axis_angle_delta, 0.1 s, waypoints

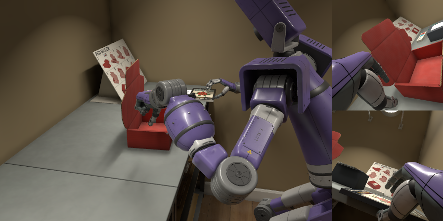R 567 -442 819, 59 62 -52, 53 20 83, 49, tips 15 16 124, 21 81 126, 4 79 125, -12 79 121. L 459 300 963, 34 -16 -93, -84 39 -37, 21, tips 15 -22 125, 15 -73 125, 6 -44 74, -10 -40 66. Base. Camera -129 1089 1385, 51 -78 -37, -84 -54 0

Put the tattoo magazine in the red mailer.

right position: 1.2 0.5 -0.2; rotation: -0.60 0.43 -0.67 0.3; gripper: 4.2; thumb: 0.0 0.2 0.0; index: 0.0 -0.5 0.0; middle: 0.0 -0.5 0.0; ring: 0.0 -0.5 0.0
left position: 0.1 -0.1 0.0; gripper: 2.2; thumb: 0.0 0.0 -0.1; index: 0.0 0.0 0.0; middle: 0.0 0.0 0.0; ring: 0.0 0.0 0.0
base: 0.0 0.0 0.0
